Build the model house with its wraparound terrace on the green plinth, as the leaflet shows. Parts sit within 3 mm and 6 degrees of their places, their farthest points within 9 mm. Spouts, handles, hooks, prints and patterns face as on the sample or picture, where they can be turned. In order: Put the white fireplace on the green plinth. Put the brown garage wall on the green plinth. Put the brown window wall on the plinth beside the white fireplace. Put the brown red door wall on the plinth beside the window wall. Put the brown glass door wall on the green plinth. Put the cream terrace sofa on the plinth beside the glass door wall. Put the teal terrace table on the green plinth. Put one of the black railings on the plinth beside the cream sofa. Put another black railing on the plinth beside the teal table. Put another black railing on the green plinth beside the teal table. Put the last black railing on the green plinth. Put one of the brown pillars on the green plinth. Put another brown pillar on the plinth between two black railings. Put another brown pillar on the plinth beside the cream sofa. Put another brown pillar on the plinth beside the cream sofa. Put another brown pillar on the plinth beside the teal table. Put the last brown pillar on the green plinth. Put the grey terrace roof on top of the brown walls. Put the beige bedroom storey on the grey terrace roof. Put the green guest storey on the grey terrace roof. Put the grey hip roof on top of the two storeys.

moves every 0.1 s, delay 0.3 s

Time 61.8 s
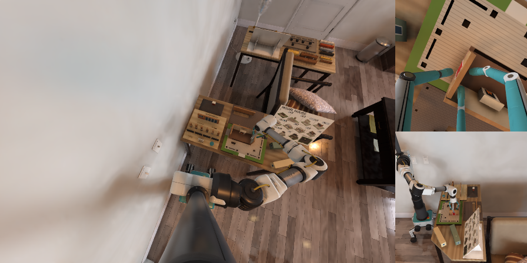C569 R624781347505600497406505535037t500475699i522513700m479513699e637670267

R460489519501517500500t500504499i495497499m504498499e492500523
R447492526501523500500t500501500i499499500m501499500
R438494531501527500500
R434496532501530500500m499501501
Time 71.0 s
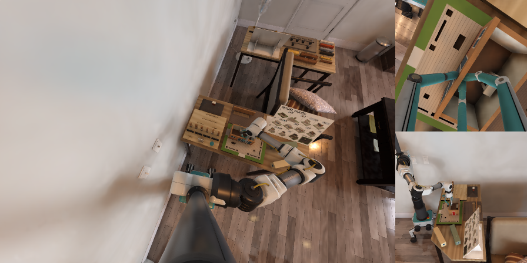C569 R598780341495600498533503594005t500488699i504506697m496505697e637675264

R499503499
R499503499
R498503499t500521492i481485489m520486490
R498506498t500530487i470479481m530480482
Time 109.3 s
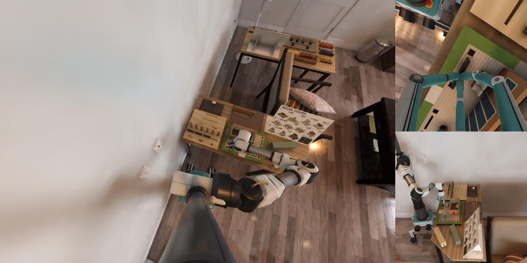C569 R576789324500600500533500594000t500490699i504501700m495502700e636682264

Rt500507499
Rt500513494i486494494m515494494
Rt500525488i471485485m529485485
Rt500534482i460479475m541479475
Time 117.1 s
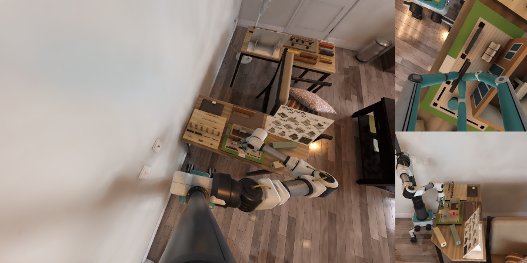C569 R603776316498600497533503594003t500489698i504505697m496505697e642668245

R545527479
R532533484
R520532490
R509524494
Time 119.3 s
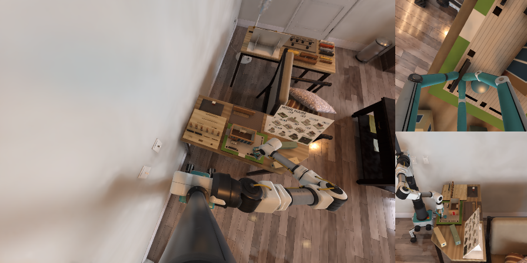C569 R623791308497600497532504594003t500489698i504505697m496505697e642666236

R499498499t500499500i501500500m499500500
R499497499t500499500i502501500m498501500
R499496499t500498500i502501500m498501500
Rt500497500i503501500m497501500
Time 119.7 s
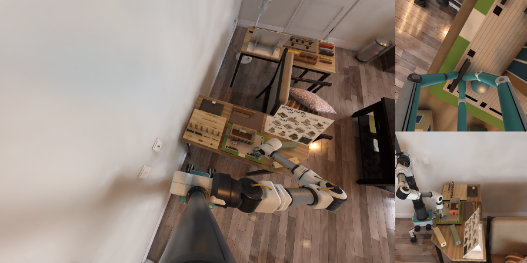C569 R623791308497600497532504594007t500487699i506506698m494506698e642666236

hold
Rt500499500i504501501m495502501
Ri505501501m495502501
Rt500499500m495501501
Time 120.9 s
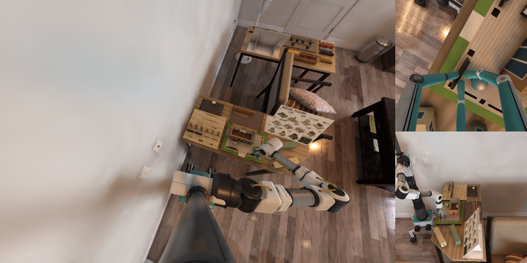C569 R623787307499600499533501594004t500492699i508505699m493504699e643664234

R498507499t500504500i496497500m504498500
R499509499t500508497i491494496m510494496
R499511499t500520491i476486488m525486487
R499512499t500516493i481489491m520488490
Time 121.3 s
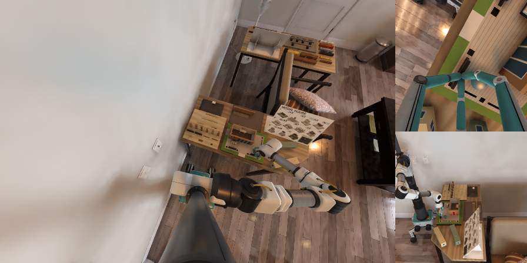C569 R623788307500600500533500594000t500495700i506504700m495503700e643664233

R499512499t500517493i481488491m520488490
R499511498t500518493i479488490m521487490
Rt500519492i478488489m523487489
Rt500520491i477487488m524486488
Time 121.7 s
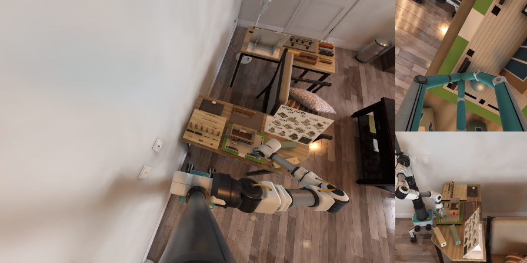C569 R624790308500600500533499594000t500495699i504502699m496502699e643665235

Rt500521491i476486488m525485488
Rt500522490i475486487m526485487
Rt500523490i473485486m528484486
R499509498t500524489i472484485m529484485
R499500499t500526489i471484485m530483484
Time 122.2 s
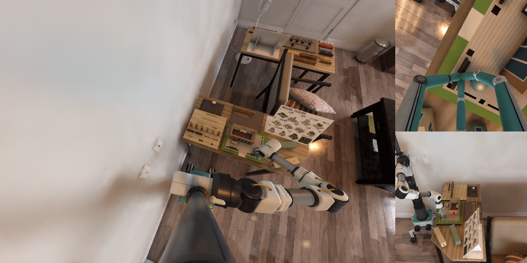C569 R625790309501600501533499594000t500495699i504502698m496502698e644665235

R498491501t500526488i470483484m531482483
R497483503t500527487i469482482m532481482
R493477505m532481482
R480478509501500501500t500517492i479488488m522487488
R464484514t500497498i499499497m501499497e500502514
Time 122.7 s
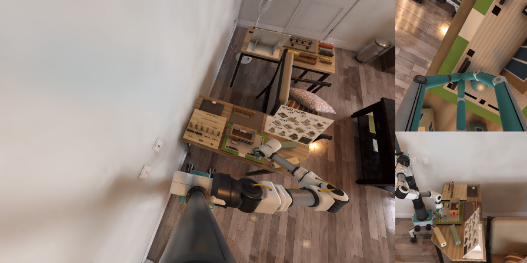C569 R624789308500600500533500594000t500496699i504502699m497502699e643665234

R447491520501500502500t500484501i513507501m487507501
R436495525501500502500t500484502i514508502m486508501
R430497528501500503500m488507502
R428498529501500503500
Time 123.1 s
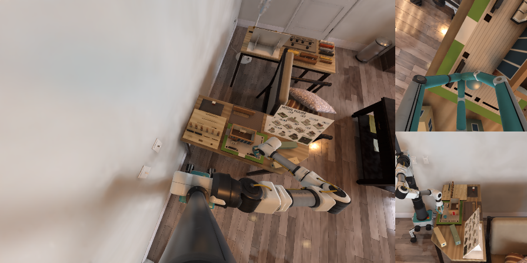C569 R617784311499600501533500594000t500493697i505503697m495503698e642665237

R427499529501500503500
R427500529501500503500e488524548
R427500529501500503500
R427500529501500503500
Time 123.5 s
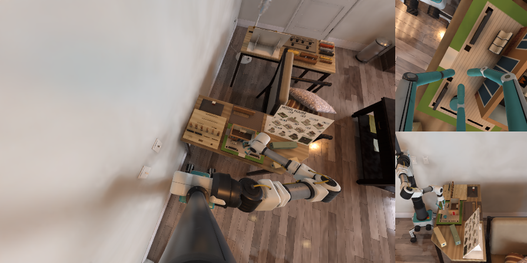C569 R596783319497600501533500594029t500479700i518510700m482510700e641672249

R428499529501500503500
R428500529501500503500
R427500529501500503500e471523551
R427500529502500503500
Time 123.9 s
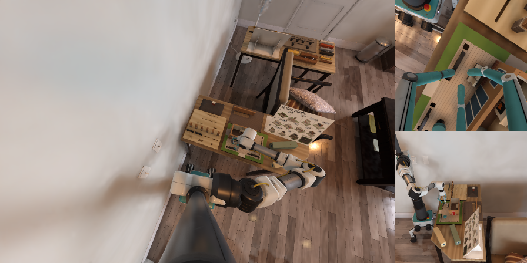C569 R571783330493600502533500594029t500479700i518510700m482510700e635680265

R427500529502500503500
R427500529502500503500
R427500529501500503500e459519546
R427499528501500503500e456517545
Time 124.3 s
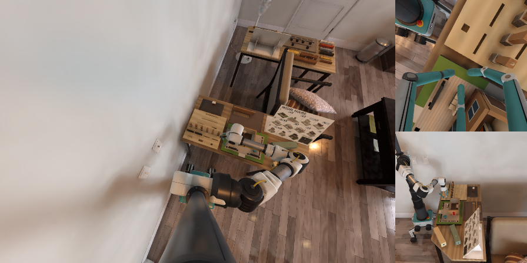C569 R552783337491600503533500594029t500479700i518510700m482510700e625688282

R427499529501500503500e454515543
R427499529502500503500e451515540
R428500529502500503500e449514537
R428500529502500503500e447513534
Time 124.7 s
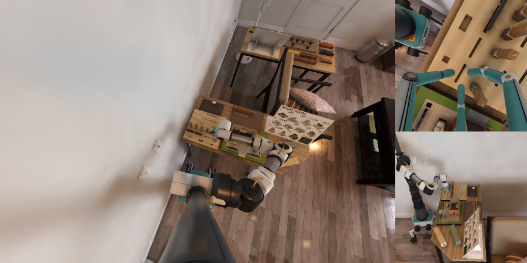C569 R527784347487599504533500594029t500479700i518510700m482510700e612694296

R430501528502500503500e446511531
R431502527501500503500
R434504526501500503500
R438506524501500503500
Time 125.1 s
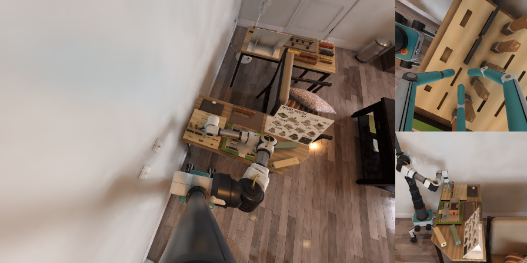C569 R505784357484599505533500594029t500479700i518510700m482510700e595698308

R448510520
R459512515502500502500
R474510509
hold
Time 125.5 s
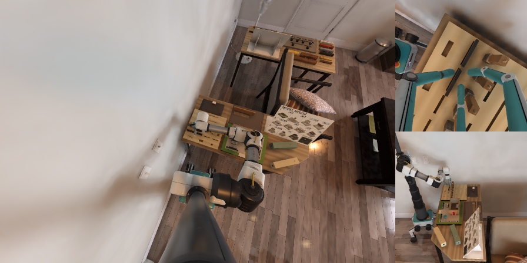C569 R488786363482598506533501594029t500479700i518510700m482510700e578701314

hold
hold
hold
R499505499
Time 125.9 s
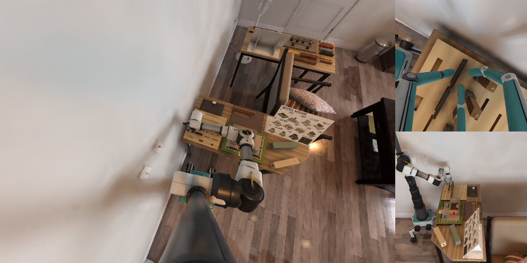C569 R481789367480598507533500594029t500479700i518510700m482510700e573703315

R499511499e498501500
R499516499
R499517499t500503500i497499500m503499500
R499513499t500506500i495498500m505497500
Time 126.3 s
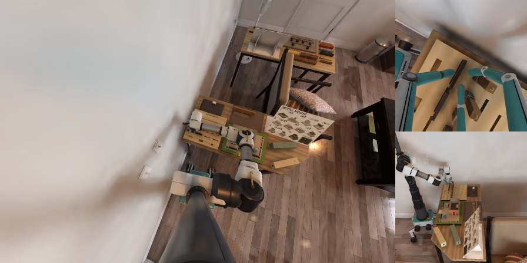C569 R480791367480598507533500594029t500479700i518510700m482510700e572704315

Ri495497500
R498502498t500506500i495497500m505497500
Rt500502499i498498499m502499499
Rt500508498i491495497m509495497
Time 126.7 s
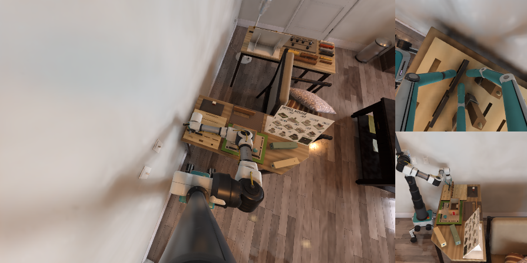C569 R481795367480598507533500594019t500484700i514508700m486508700e571705314

Rt500504500i497498500m504498500
Rt500505498i494496498m505496498
Rt500511495i489492495m510492495
Rt500515494i485489493m514489493
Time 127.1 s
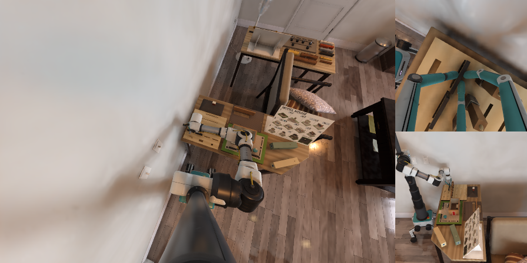C569 R480795366480598507533500594009t500488700i508506699m492506699e571705314

R499497499t500515494i488489494
R499492499t500516494i490489494m511489494
R499484499i490488494
R499477500t500515494m511488494
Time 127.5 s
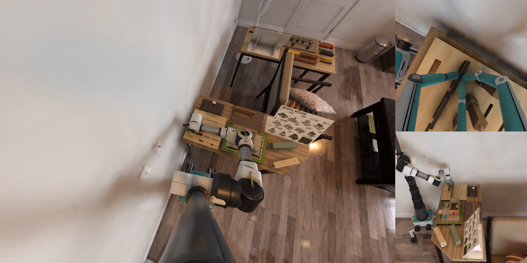C569 R480795366480598507533500594004t500489698i504505697m495505697e571705314

R499477500
R500483500t500515495i491487494m510488494
hold
Ri486490493m514490493
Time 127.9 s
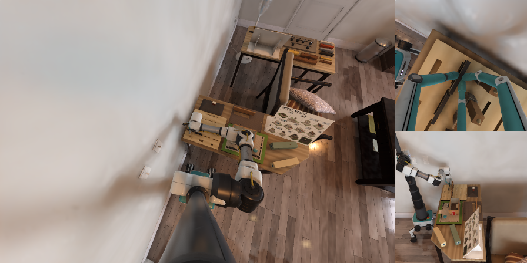C569 R480789366480598507533500594004t500489698i504505697m495505697e573703315

hold
hold
R505491497500498499500
R514482494500496499500
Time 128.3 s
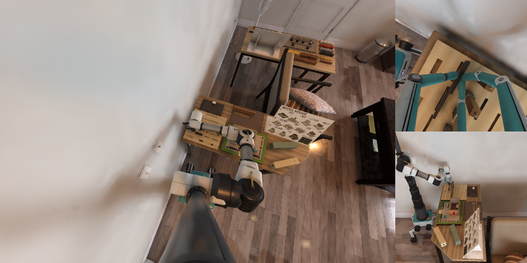C569 R480788366480598507533500594003t500489699i504505697m495505697e573703315

R531475489500491498500
R548474483500486497500e547478494
R562477479500482497500e557475488
R568481476499480496500e560474483
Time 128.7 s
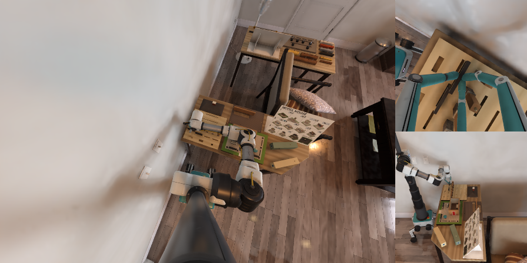C569 R484784365481598507530499595003t500489698i504505697m495505697e577701315

R571486475499479497500e559475478
R571488475499479497500
R572490475499479497500
R572490475498479497500
